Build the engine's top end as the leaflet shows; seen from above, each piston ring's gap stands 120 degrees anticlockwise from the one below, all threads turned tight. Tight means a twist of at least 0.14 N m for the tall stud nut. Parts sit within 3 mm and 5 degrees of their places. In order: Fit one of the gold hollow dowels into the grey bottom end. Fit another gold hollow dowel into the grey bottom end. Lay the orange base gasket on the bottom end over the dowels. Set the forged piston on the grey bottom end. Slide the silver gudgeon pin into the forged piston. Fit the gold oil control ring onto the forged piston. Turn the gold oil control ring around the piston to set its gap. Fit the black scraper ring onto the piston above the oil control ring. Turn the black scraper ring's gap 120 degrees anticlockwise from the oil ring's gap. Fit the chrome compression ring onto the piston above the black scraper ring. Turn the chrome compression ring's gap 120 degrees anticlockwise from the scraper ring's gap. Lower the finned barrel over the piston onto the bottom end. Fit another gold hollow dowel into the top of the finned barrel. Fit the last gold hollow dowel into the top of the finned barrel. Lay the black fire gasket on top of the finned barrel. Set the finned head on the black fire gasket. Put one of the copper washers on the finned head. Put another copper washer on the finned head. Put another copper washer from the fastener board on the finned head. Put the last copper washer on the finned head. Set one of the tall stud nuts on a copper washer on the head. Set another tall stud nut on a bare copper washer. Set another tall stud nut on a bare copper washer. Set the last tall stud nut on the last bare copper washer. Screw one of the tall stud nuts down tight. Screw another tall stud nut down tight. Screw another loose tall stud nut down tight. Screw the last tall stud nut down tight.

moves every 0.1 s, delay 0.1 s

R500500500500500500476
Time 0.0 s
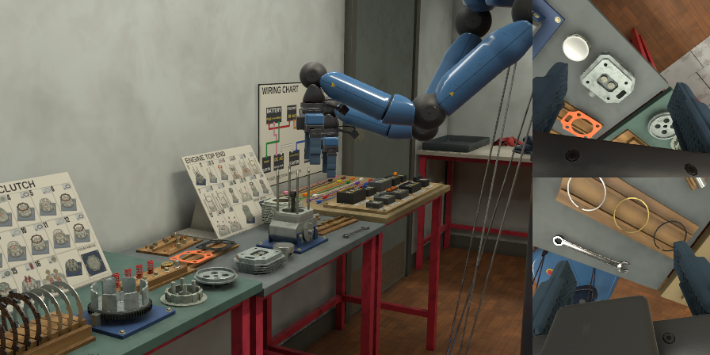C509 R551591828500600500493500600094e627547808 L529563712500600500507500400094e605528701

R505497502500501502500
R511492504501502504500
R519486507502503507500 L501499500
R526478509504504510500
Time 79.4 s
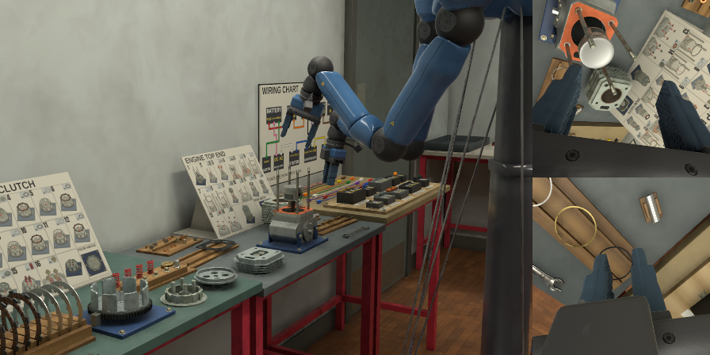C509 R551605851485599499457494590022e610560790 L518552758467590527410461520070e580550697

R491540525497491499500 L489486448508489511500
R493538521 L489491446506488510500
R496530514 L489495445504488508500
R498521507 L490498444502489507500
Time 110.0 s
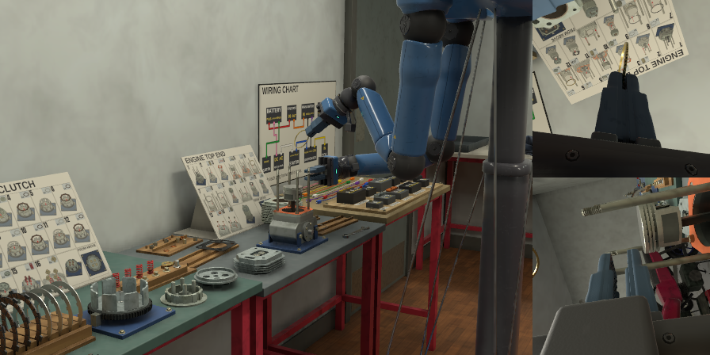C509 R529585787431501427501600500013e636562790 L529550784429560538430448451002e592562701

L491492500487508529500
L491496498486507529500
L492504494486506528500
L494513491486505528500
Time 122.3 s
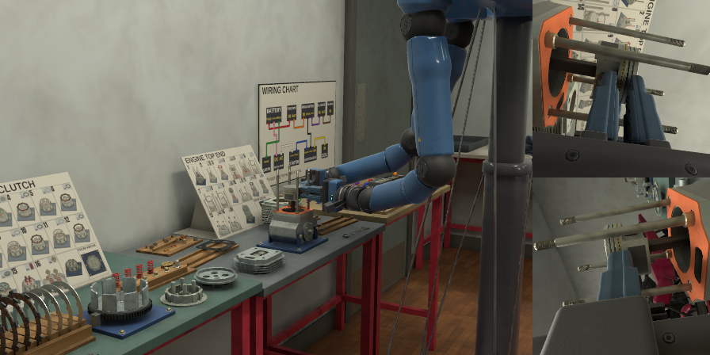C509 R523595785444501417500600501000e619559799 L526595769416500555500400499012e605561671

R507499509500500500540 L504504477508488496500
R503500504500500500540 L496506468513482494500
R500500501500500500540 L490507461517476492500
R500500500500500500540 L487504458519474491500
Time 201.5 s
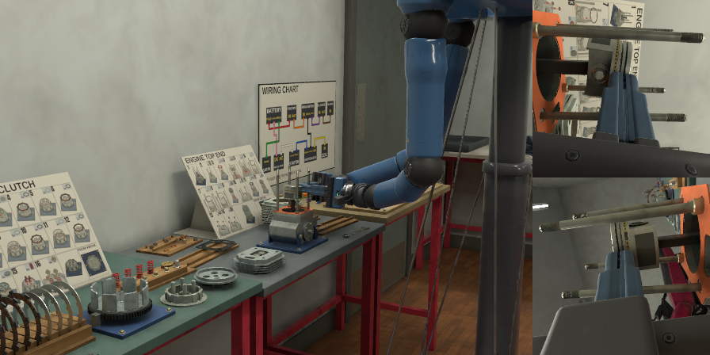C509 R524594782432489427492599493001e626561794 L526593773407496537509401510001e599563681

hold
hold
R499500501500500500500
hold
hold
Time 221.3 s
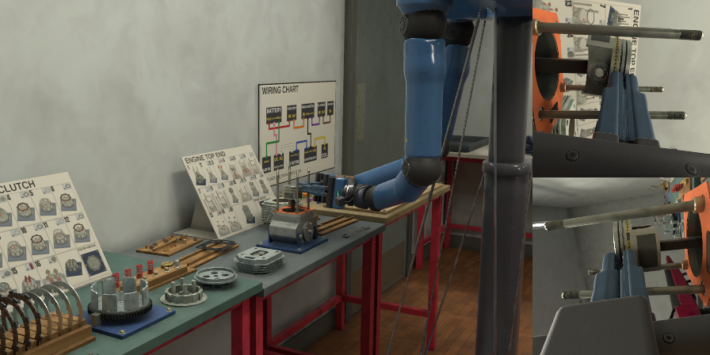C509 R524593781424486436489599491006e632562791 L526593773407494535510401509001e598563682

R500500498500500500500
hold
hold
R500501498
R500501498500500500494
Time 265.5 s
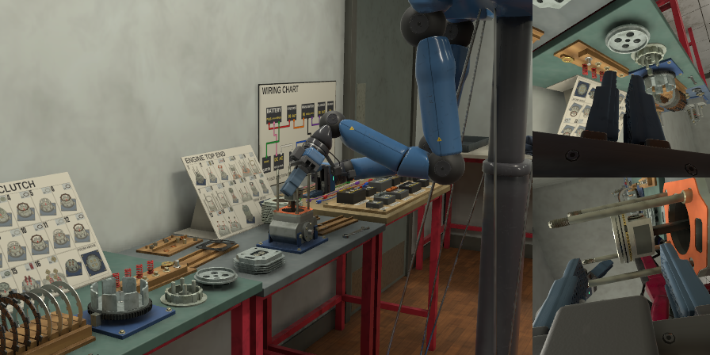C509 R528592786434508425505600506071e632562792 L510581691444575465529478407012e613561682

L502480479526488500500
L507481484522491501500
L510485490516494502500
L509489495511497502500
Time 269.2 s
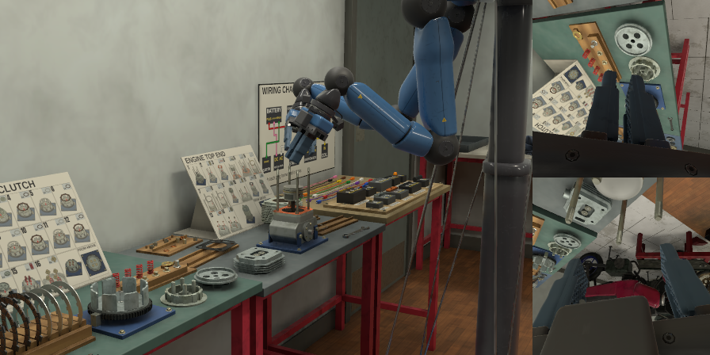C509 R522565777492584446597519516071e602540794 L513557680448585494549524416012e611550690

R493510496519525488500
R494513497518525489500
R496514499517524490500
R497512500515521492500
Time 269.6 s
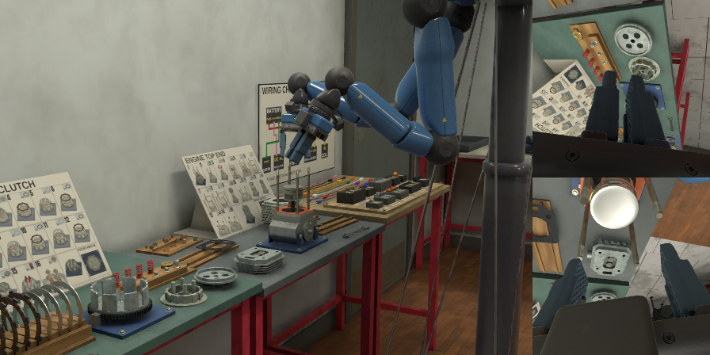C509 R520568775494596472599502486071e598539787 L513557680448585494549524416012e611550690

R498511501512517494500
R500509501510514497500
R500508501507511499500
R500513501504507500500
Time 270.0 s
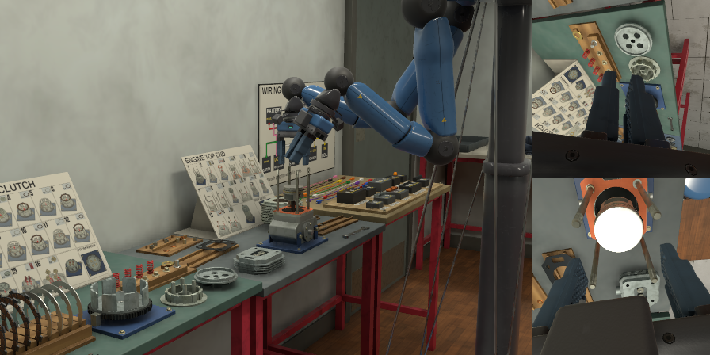C509 R518574775500600496589498454071e595537783 L513557680448586494549524416012e611550690

R500519500502503500500
R500526500501501500500
R500531500
R501528500
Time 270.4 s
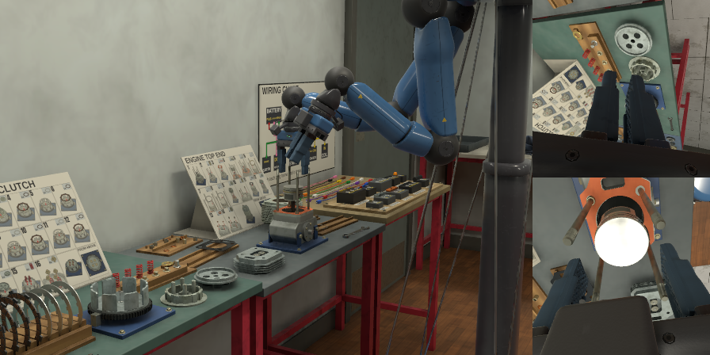C509 R518581775500600500586500448071e596538782 L513557680448585494549524416012e611550690

R501520500
R500510500
hold
hold
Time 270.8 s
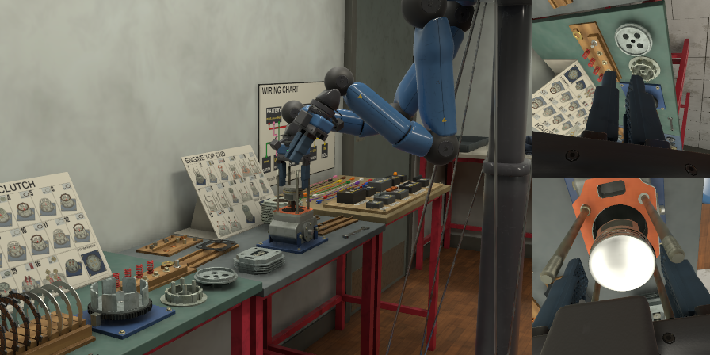C509 R518592775500600500586500448071e598538782 L513557680448585494549524416012e611550690

hold
hold
R500501500500493500500
R500501499500485500500
R500502499500479500500
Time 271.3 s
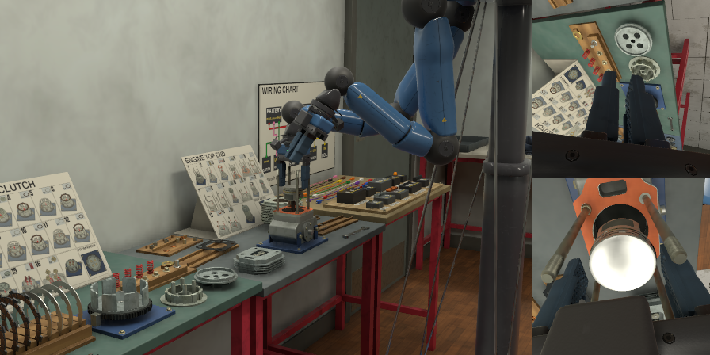C509 R518592775500600500588500452071e598538782 L513557680448585494549524416012e611550690

R500502499500476500500
R500503500500481500500
R500503500500489500492
hold
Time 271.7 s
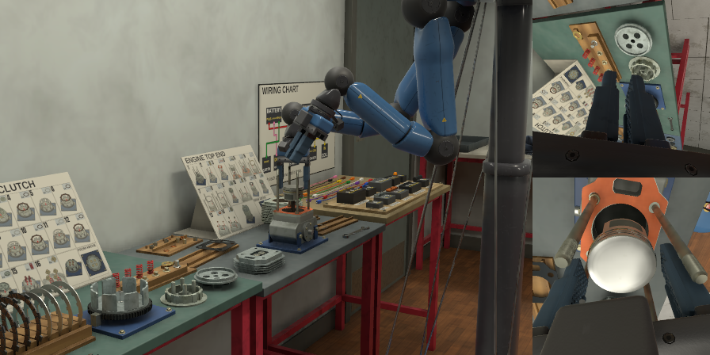C509 R518593775500600500598500482071e598538782 L513557680448585494549524416012e611550690

R501500500500499500500
hold
R500500500500500500497
hold
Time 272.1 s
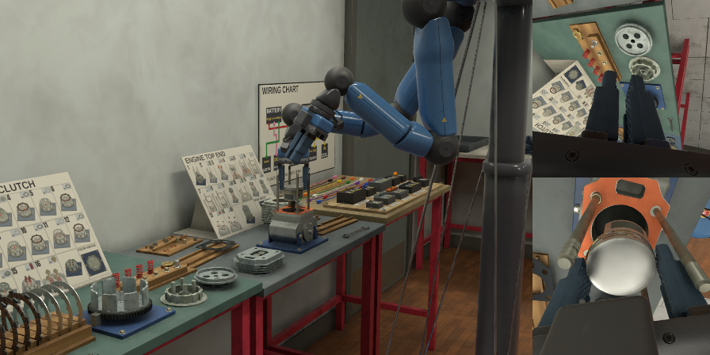C509 R518594775500600500599500486063e598538782 L513557680448585494549524416012e611550690

R500500500500502500500
R500500500500511500500
R500500500500521500500
R500500500500526500500
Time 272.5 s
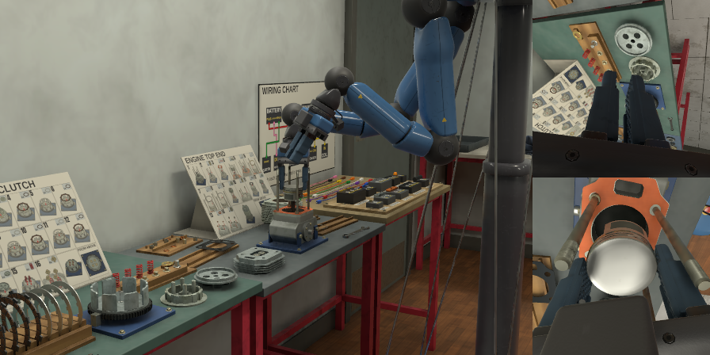C509 R518594775500600500598500479062e598538782 L513557680448585494549524416012e611550690

R500500500500526500500
R500500499500526501490
R500499499500526501500
R501499500500526500500
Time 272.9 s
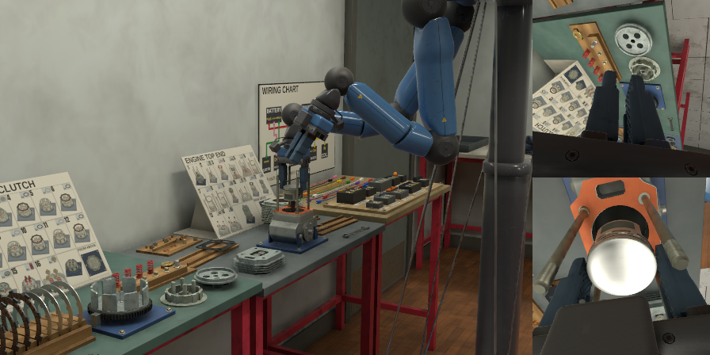C509 R518594775500600500582500442063e598538782 L513557680448585494549524416012e611550690

R500500500500524500500
R500500499500515500500
R501500499500506500510
R501500499500502500505
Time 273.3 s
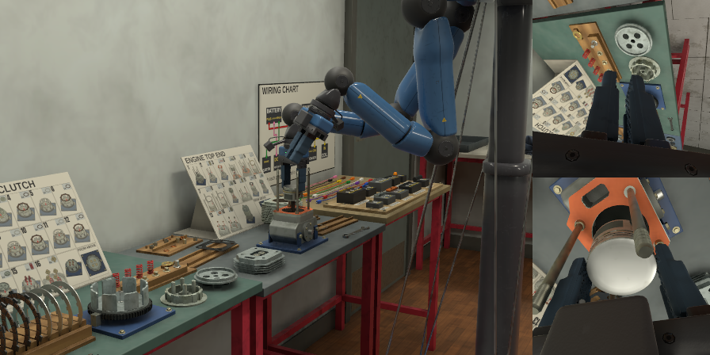C509 R518594775500600500560501420062e598539782 L513557680448585494549524416012e611550690

hold
hold
hold
hold
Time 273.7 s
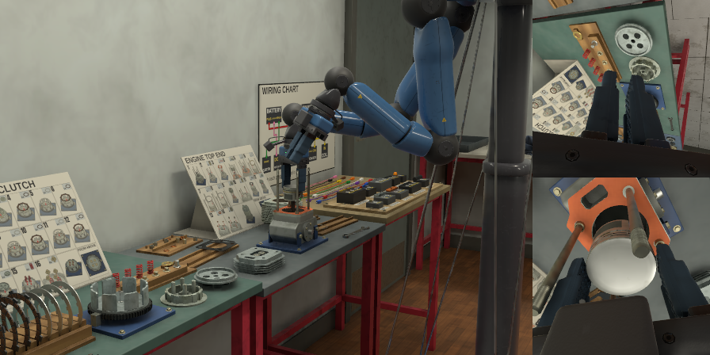C509 R518594775500600500559501419068e598539782 L513557680448585494549524416012e611550690

R500499501500496500500
R500500501500478500500
R500500500500458500500
R500500500500449499500
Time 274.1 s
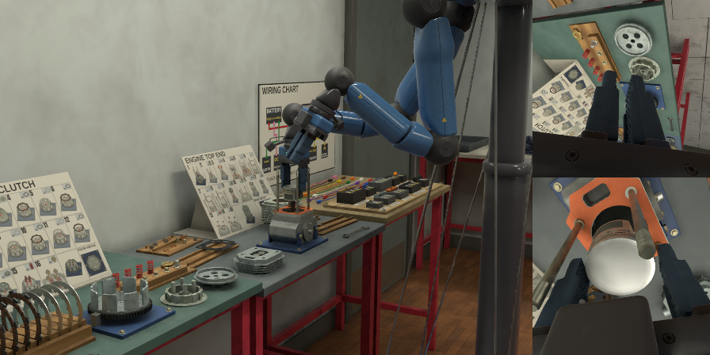C509 R518594775500600501564501423067e598539782 L513557680448585494549524416012e611550690

R500499500500452499495
R500499500500471500500
R500500500500490500500
hold
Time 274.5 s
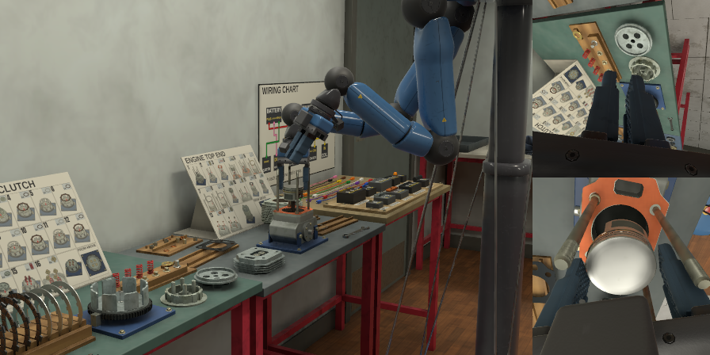C509 R518594775500600500599500484066e598538782 L513557680448585494549524416012e611550690

R500500500500502500500
R500500500500511500500
R500499500500521500500
R500499500500526501500
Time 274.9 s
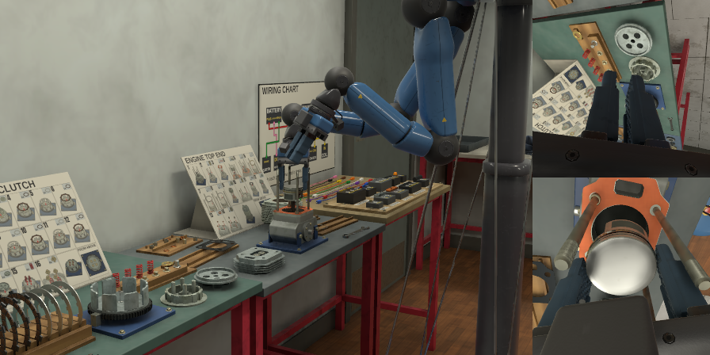C509 R518594775500600500598500479063e598538782 L513557680448585494549524416012e611550690

R500500500500526501500
R501500500500526500500
R500500500500526500500
R500500500500526500500
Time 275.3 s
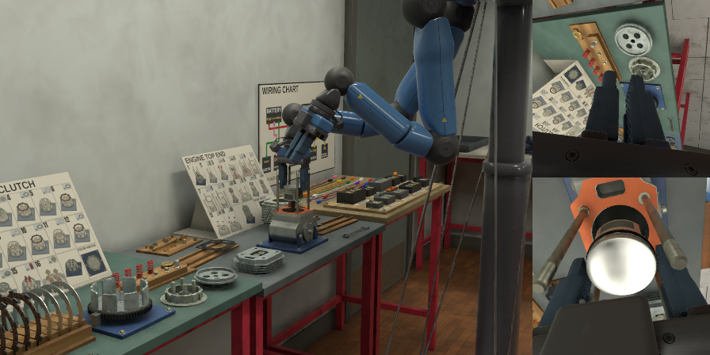C509 R518594775500600500582500442063e598539782 L513557680448585494549524416012e611550690

R500499500500524500500
R500499500500514500500
R500500500500504500505
hold
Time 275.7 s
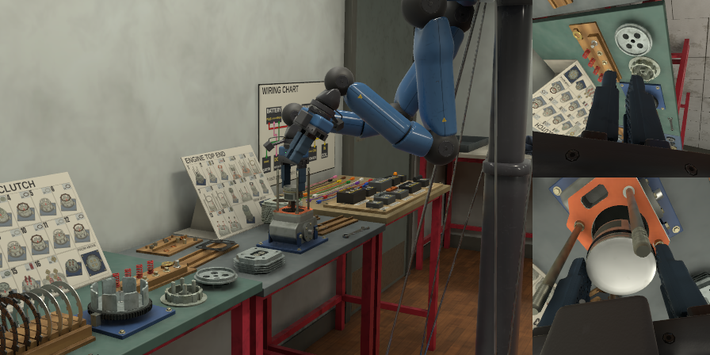C509 R518594775500600500559500419063e598538782 L513557680448585494549524416012e611550690

R501500500500500500500
hold
R500499500500496500500
R500499500500478500500
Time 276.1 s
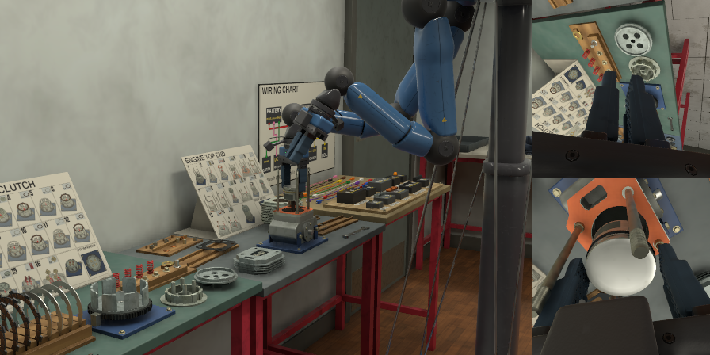C509 R518594775500600500558500419068e598538782 L513557680448585494549524416012e611550690

R500500500500460500500
R501500501500452500500
R500500501500453500494
R500500500500471500500
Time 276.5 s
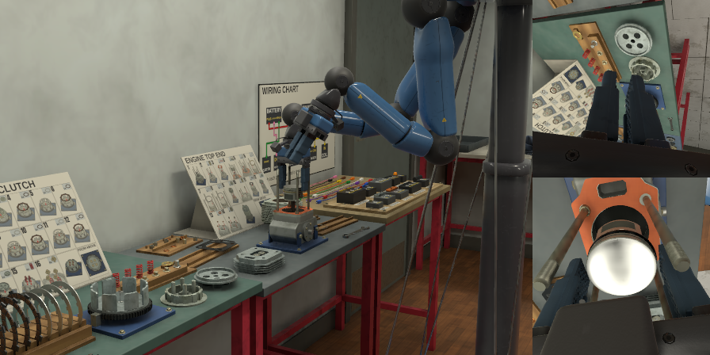C509 R518594775500600500591500458068e598539782 L513557680448585494549524416012e611550690

R500500500500490500500
hold
hold
hold
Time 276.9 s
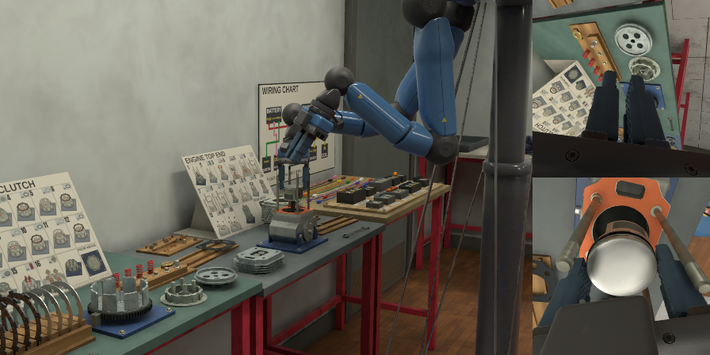C509 R518594775500600500599500484063e598539782 L513557680448585494549524416012e611550690

R500500500500503500500
R500500500500514500500
R500499499500526500500
R500499499500532500500
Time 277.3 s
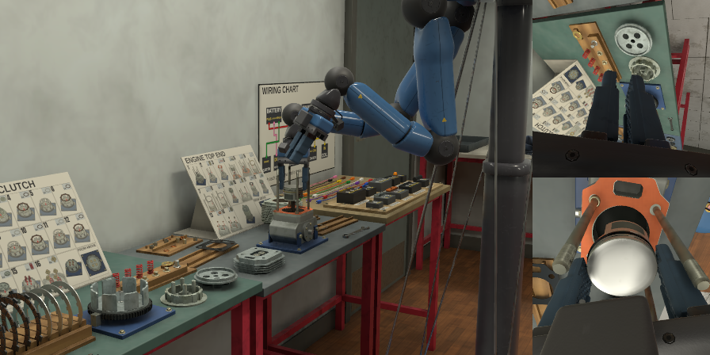C509 R518594775500600500597500474063e598539782 L513557680448585494549524416012e611550690

R500500499500533500500
R500500499500532500500
R499499499500530500500
R500500500500518500500
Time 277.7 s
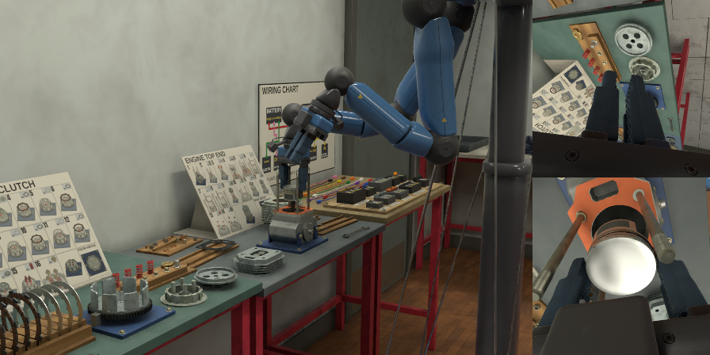C509 R518594775500600500573500431063e598538782 L513557680448585494549524416012e611550690

R501500500500506500505
hold
hold
hold
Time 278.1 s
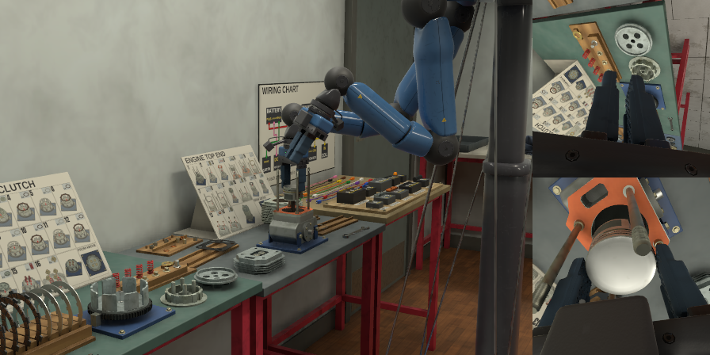C509 R518594775500600500560500420065e598538782 L513557680448585494549524416012e611550690

hold
hold
R500500501500486500500
R501500502500473500500
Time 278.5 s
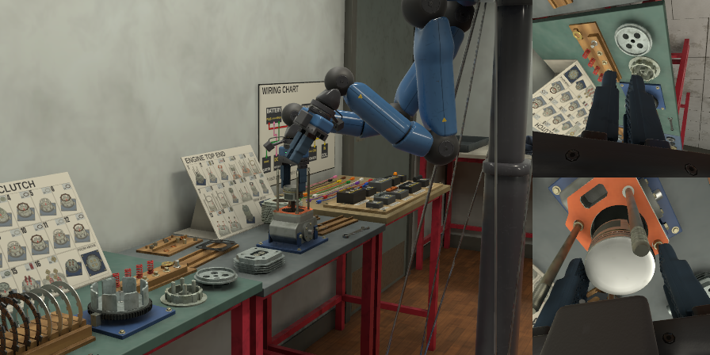C509 R518594775500600500563500422068e598538782 L513557680448585494549524416012e611550690

R501500502500469500500
R501499501500471500494
R500499500500482500500
hold
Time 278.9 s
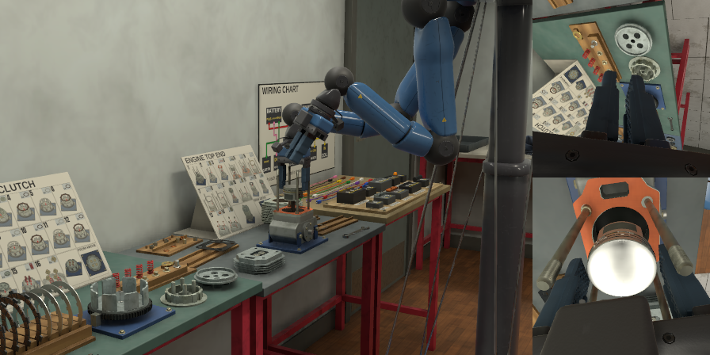C509 R518594775500600500588500453068e598539782 L513557680448585494549524416012e611550690

hold
R500500500500502500500
R500500499500513500500
R500500499500526500500
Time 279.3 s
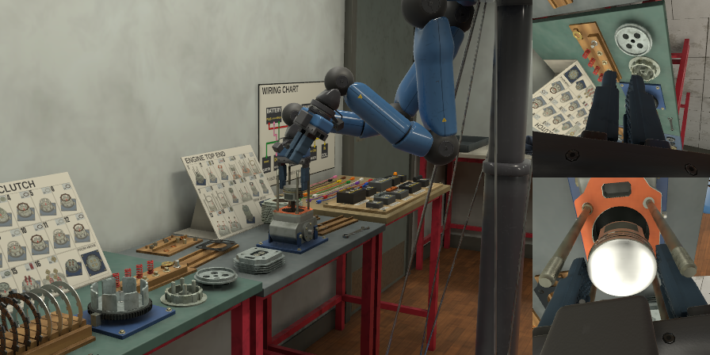C509 R518594775500600501589500454063e598539782 L513557680448585494549524416012e611550690

R500500499500531500500
R499500499500529500500
R499499499500518500500
R499499499500506500505
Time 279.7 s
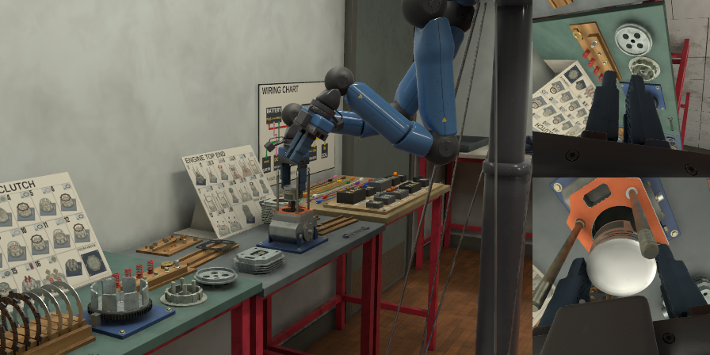C509 R518594775500600501562500422063e598538782 L513557680448585494549524416012e611550690

hold
R500500500
hold
hold
hold
